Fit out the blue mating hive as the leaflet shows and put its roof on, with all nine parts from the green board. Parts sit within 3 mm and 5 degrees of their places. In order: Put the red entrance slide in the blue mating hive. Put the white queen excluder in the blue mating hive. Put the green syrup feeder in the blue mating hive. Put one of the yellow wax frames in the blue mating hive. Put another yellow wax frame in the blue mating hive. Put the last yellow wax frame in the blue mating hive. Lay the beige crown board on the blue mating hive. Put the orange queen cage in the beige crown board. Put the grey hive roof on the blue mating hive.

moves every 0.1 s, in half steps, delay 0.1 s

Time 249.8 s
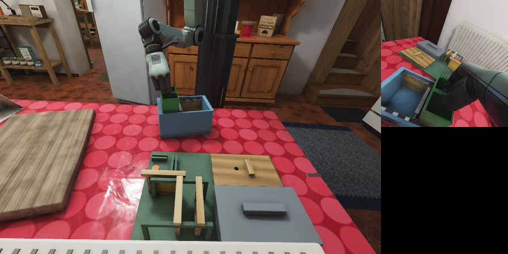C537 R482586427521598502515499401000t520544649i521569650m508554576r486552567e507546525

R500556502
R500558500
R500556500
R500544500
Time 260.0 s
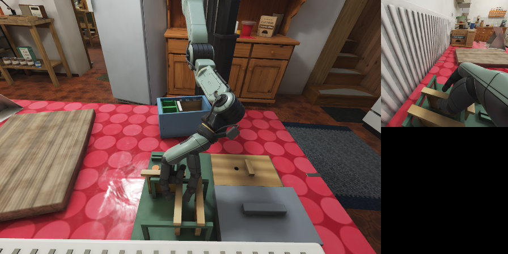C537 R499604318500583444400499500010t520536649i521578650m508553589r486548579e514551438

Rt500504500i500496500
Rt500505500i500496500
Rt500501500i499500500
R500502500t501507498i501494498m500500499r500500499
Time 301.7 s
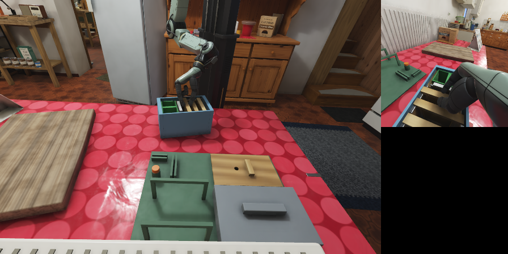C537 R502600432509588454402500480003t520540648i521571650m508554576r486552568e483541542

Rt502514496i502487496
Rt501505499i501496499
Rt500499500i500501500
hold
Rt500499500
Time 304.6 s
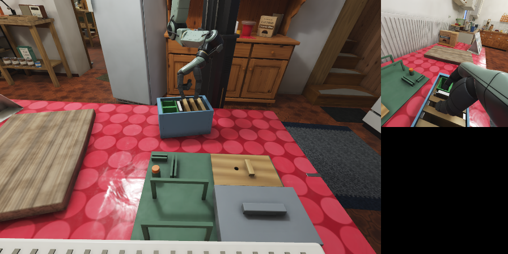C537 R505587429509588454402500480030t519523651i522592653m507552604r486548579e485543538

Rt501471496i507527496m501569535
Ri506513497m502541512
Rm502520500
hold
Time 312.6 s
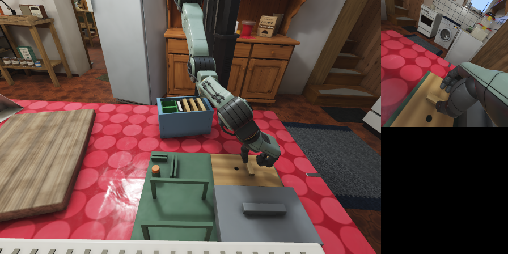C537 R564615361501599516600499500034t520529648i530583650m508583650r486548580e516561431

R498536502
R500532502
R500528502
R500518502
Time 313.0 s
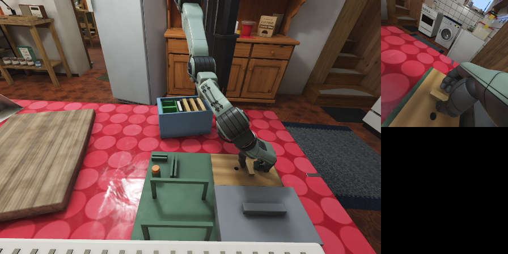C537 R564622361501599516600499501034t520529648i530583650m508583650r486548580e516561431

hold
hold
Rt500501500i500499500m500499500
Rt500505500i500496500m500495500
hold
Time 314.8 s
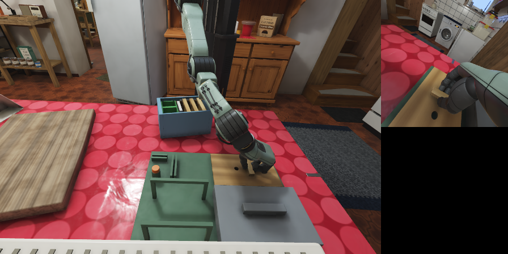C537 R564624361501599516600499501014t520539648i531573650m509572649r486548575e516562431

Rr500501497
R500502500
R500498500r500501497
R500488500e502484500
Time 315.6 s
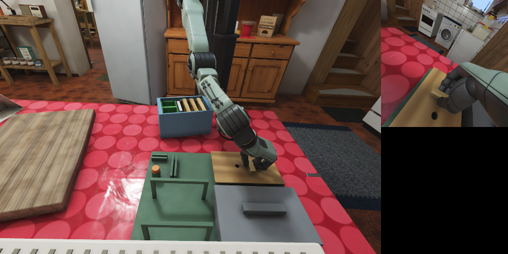C537 R564619361501599516600499501014t520539648i531572650m508572649r486550568e516557431

R500448500e500458500
R500452500e500458500
R500458500e502456500
R500460500e502456500
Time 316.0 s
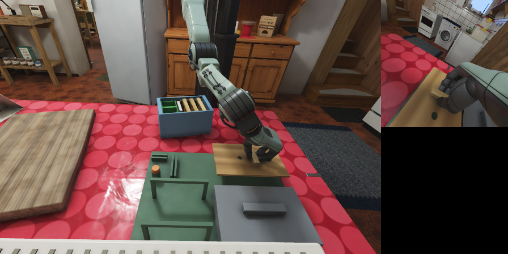C537 R564607361501599516600499501014t520539648i531572650m508572649r486551567e516547431

R500460500e502456500
R500458500e502456500
R500458500e500456500
R500456500e500456500
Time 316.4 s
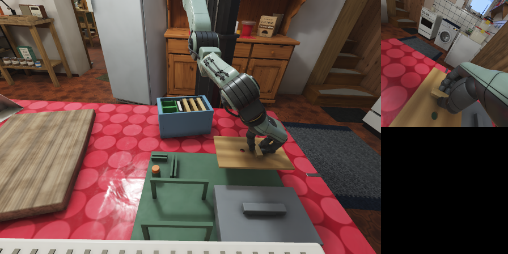C537 R564598361501599516600499501014t520539648i531572650m508572649r486551567e516538431

R500458500e500456500
R500462500e500456500
R500462500e500456500
R500458500e500456500
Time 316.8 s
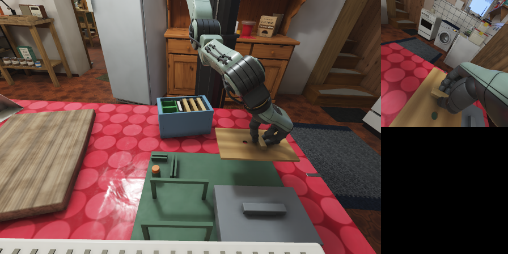C537 R564589361501599516600499501014t520539648i531572650m508572649r486551567e516528431

R500454500e500456500
R500454500e500456500
R500460500e500456500
R500460500e500456500
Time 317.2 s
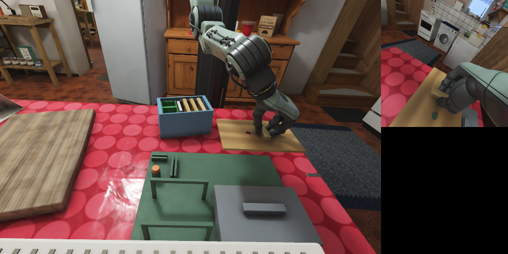C537 R564579361501599516600499501014t520539648i531572650m508572649r486551567e516519431

R500458500e500456500
R500456500e500456500
R498460500e500456500
R498468500e500456498
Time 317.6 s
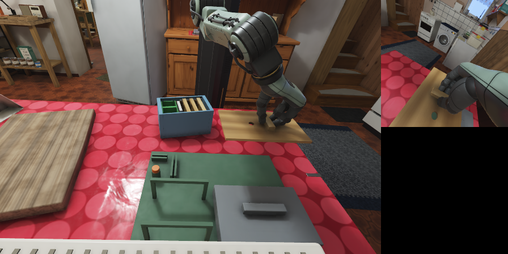C537 R564569361501599516600499501014t520539648i531572650m508572649r486551567e516509431

R500478500e502462498
R500486500e502478500
Re502494500
R500500500
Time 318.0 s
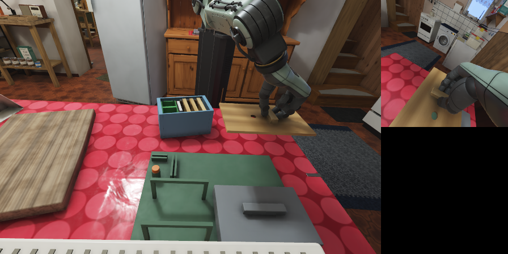C537 R564564361501599516600499501014t520539648i531572650m508572649r486551567e516501431

hold
hold
R491502508500510502500
R483506516498522502500
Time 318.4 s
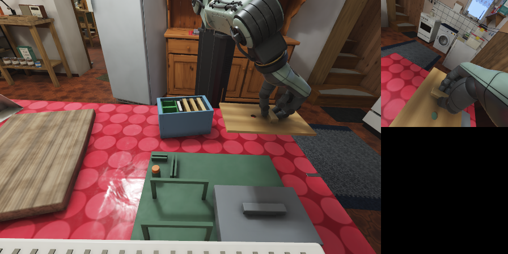C537 R564564361501599516600499501014t520539648i531572650m508572649r486551567e516502431

R476508523498528502500
R473508528498530502500
R473510528497532503500
R472512531497536503500
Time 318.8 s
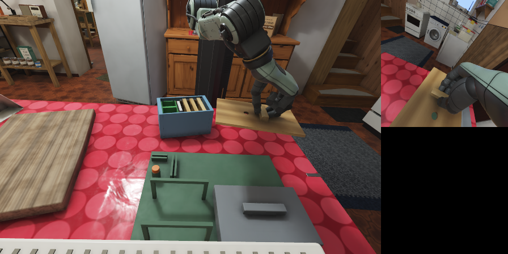C537 R559565366502599514598501481014t520539648i531572650m508572649r486551567e512516442

R466514534498540502500
R461514539499544504500
R458514544497550505500
R455516548495556505500
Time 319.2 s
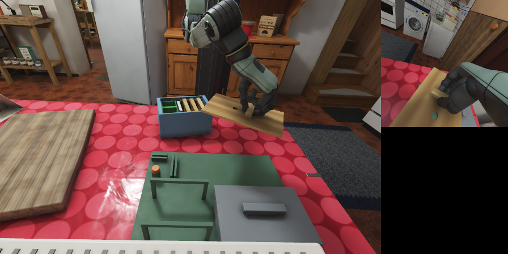C537 R552568373504599511588502452014t520539648i531572650m508572649r486551567e508531460

R454520551495558505500
R452520551497560505500
R450520552497562505500
R450522552497562505500
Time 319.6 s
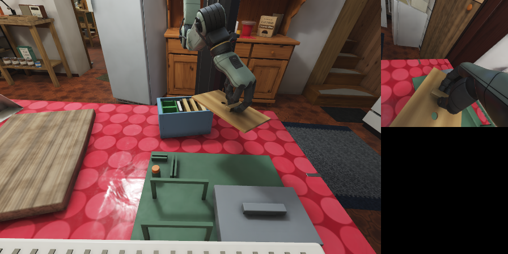C537 R541571384505600506558502419014t520539648i531572650m508572649r486551567e504542483

R450522552497560505500
R450520552497560503500
R452522551497562503500
R452522551498562500500
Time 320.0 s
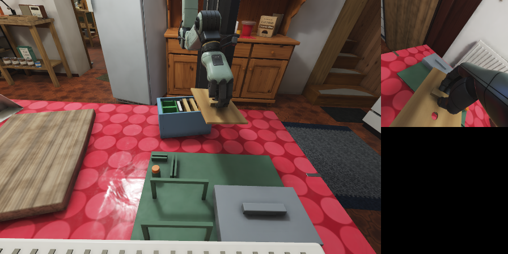C537 R530575395505600501515500401014t520539648i531572650m508572649r486551567e502546504

R450522552498562500500
R450522552498562500500
R450524552498560498500
R452522551497560497500
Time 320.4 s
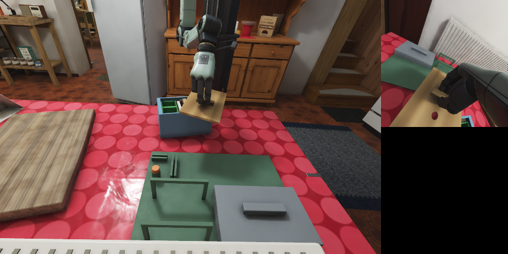C537 R519579406506600496468498405014t520539648i531572650m508572649r486551567e498546519

R450524552497562497500
R450524552499562496500
R451522549499562496500
R451522549500560498500
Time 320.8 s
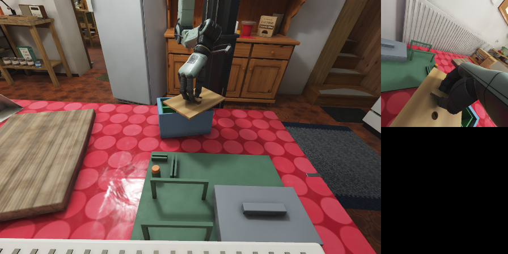C537 R508584417506599490428497430014t520539648i531572650m508572649r486551567e495545527

R455522546500556498500
R462518541500550498500
R470514531500538498500
R480512521500526498500
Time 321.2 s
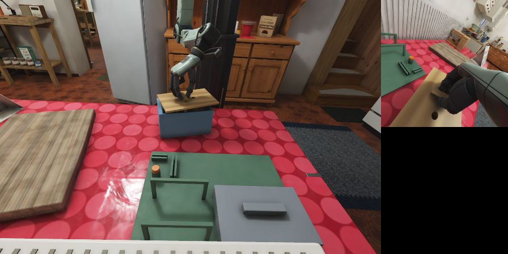C537 R498587427504599485406499466014t520539648i531572650m508572649r486551567e494545530

R490510512502514500500t504528489i497485494
hold
hold
hold
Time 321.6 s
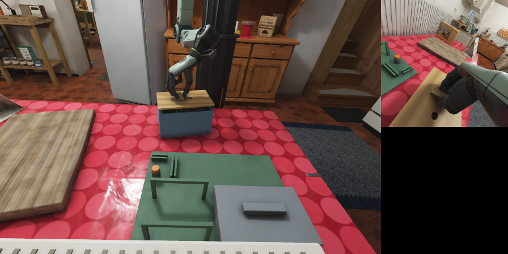C537 R495589430503599484402500478014t520539648i530572650m508572649r486551567e494545531

R500512498
R500524498500500502500
R502526498
R502520500
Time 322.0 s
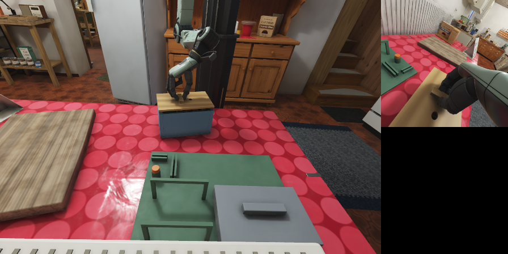C537 R495591430502599485402499478014t520539648i530572650m508572649r486551567e494545530

R500512500
hold
hold
Rt503522493i498489496m499490496
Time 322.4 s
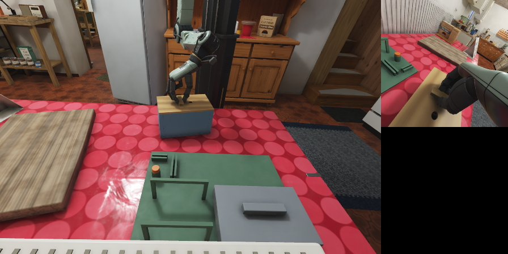C537 R495594430502599485402499478014t520539648i530572650m508572649r486551567e494545530

Rt501508498i499496499m500496499
Rt500499500i500501500m500501500
hold
Ri500501500m500501500
Rt500500499m500501500
Rt500498500i500503500m500503500
Rt500494500i500507500m500508500r500499503
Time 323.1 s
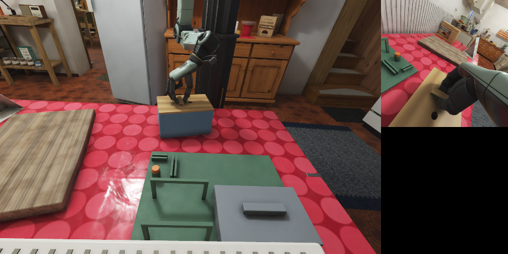C537 R495594430502599485402499478019t520536648i530574650m508574649r486551567e494545530

Rt500491500i500510500m500512500r500499506
R500500500t500493500i500507500m500512500r500499506
R500484500t500497500m500508500r500499507
R500466498m500500501r500499506
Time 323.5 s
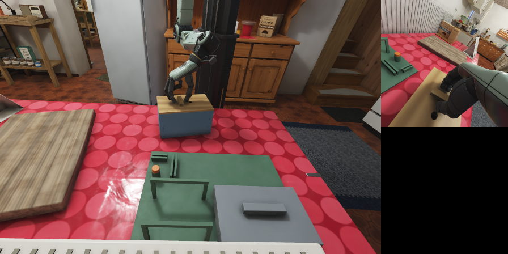C537 R495593430502599485402499478038t519528648i530584650m508587649r486550573e494545530

R497454486500494500500m500497500r500499505
R493456469503484503500m500496500
R488482435506468507500
R482512406506454509500
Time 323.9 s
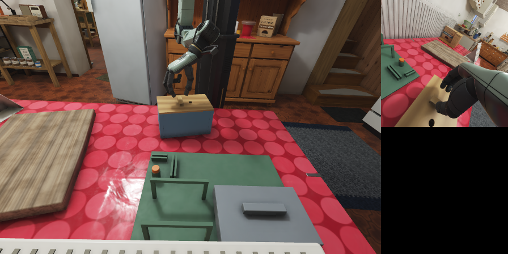C537 R494584425502599486405498469037t519528648i530584650m508585650r486549579e495545528

R479530390506446511500
R478534386507444513500
R477534384507444513500
R477534384507442513500
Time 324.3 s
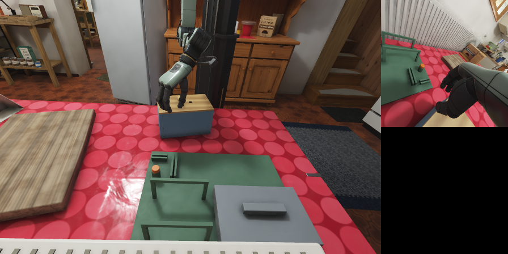C537 R489590401498600494425494434037t519528648i530584650m508584650r486549579e500546515

R478534386507442513500
R478536386504442511500
R478534388504444511500
R479532392504446511500
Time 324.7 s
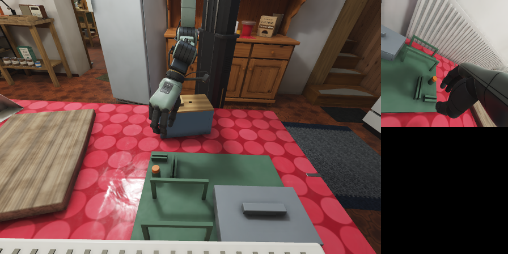C537 R484597376491600498461495408037t519528648i530584650m508584650r486549580e500545496

R481530402504450509500
R484528414504456507500
R488520435503468505500
R493514457501478504500
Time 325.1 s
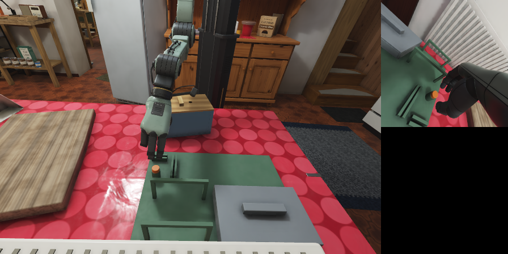C537 R480603356484599499496498400037t519528648i530584650m508584650r486549580e495538474

R497508478498488500500
hold
hold
hold
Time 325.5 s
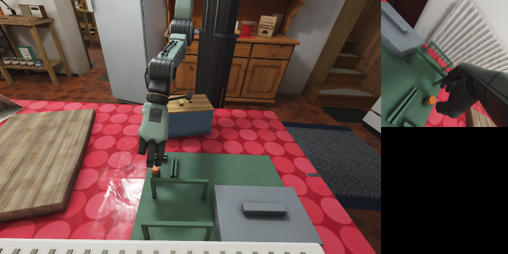C537 R479604351483599498503498400037t519528648i530584650m508584650r486549580e494535467

R500504500500500500500
R500514500500498500500
R500532498500496500500
R500546498500496502500
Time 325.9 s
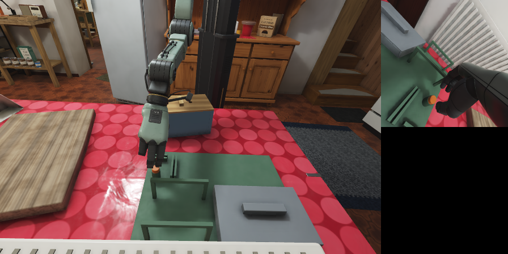C537 R479606351483599497504498400037t519528648i530584650m508584650r486549580e494535467

R498552498500496502500
R498548498500496500500
R498540500
R498528500
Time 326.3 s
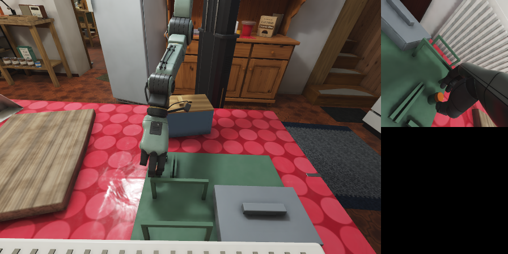C537 R478616351483598498507499400037t519528648i530584650m508584650r486549580e493533464

R498514500
hold
R500502500
hold
Rt500502500i500497500m500497500
Rt500504500i500496500m500495500
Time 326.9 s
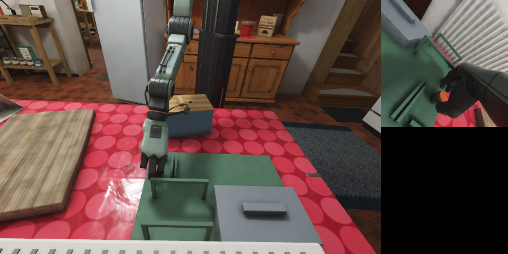C537 R478618351483598497507499400037t519528648i530584650m508584650r486549580e492532462

Ri500496500
Rt500504500i500496500m500495500
Rt500503500i500496500m500495500
Rt500503500i500495500m500495500
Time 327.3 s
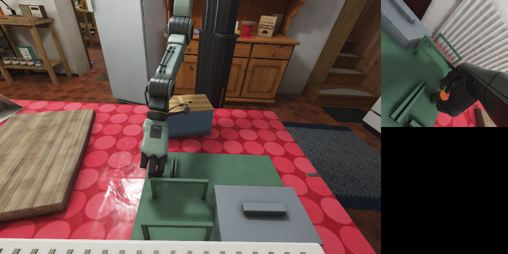C537 R478618351483598497507499400028t520532648i530579650m508579650r486549580e492532462

Rt500504500i500495500m500495500
Ri500495500m500495500
Rt500499500i501500500m500499500
Rt500505499i500498499m500498499r500500499
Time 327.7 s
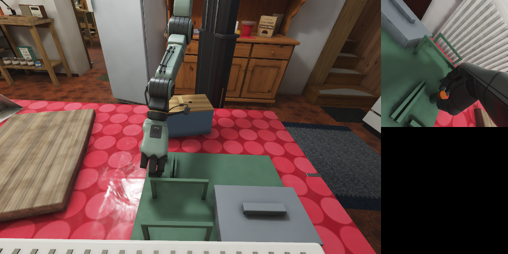C537 R478618351483598497507499400020t520534649i531574650m508573650r486549580e492532462

Rt501512497i499496498m500496498r500500496
Rt501516496i499493498m500494497
R500496500r500500496
R500480500t501514496i499492498m499493497r500500497
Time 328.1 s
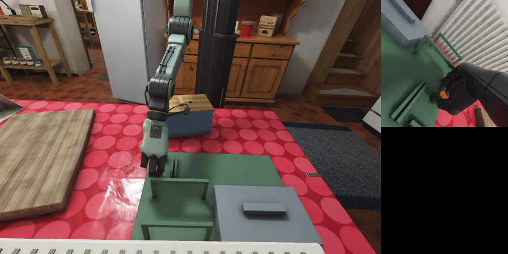C537 R478618351483598497507499400018t520536648i531574650m508573650r486549576e492532462

R500464500r500500497
R500456498r500501497
R500450502
R504446511r500501497
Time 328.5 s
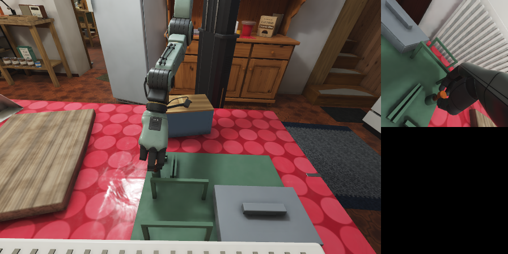C537 R478609351483598497507498400017t520537648i531573650m508573649r486550572e493534465

R512448528500498500500
R520456555r500501497
R526464574500496502500
R533468589502496502500
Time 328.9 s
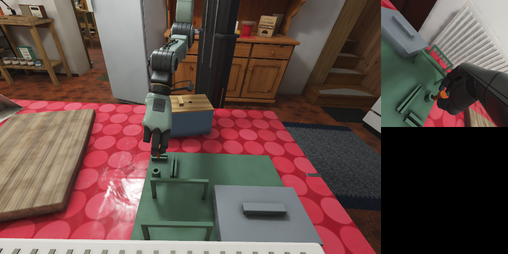C537 R481598360483598496509498400017t520537648i531573650m508573649r486551568e495539475

R537470598502496502500
R537472605502494502500
R539470608502494502500
R540470610502494502500
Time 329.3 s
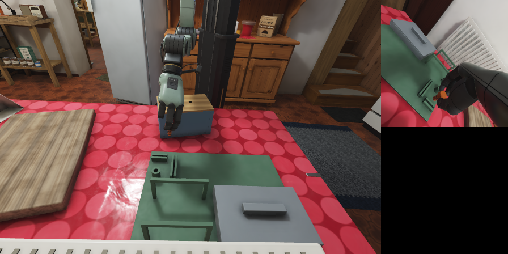C537 R489590382481598495513498401017t520537648i531573650m508573649r486551568e498545496

R539470608504494501500
R539470608504494501500
R539470608
R539470608502496502500
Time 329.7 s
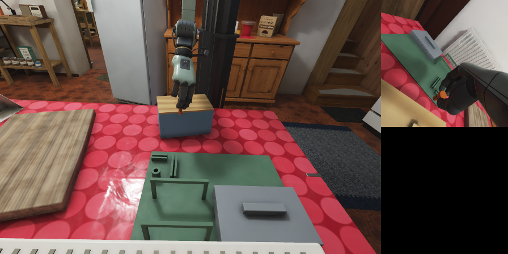C537 R498583406480598495517499401017t520537648i531573650m508573649r486551568e500546518

R539472606502494502500
R533484595504494499500
R527502580504496499500
R519522549
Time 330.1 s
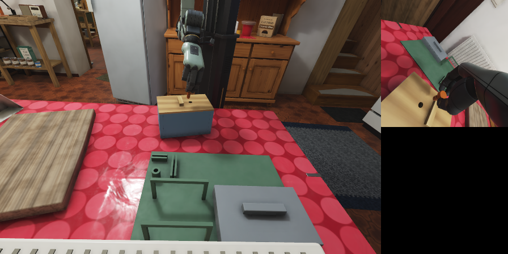C537 R505577428479598495521499402017t520537648i531573650m508573649r486551568e497543540

R508534519502498500500
R503526503
Rt500514496r500501499
R500504500
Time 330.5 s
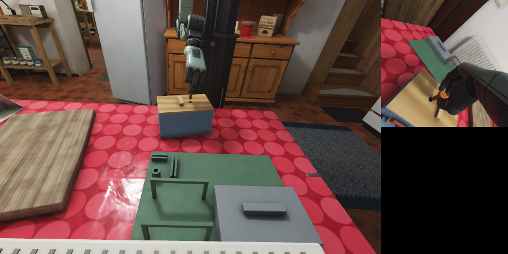C537 R507582432479598496522500402017t520537648i531573650m508573649r486551568e495541547

hold
hold
hold
R498504500501500496500
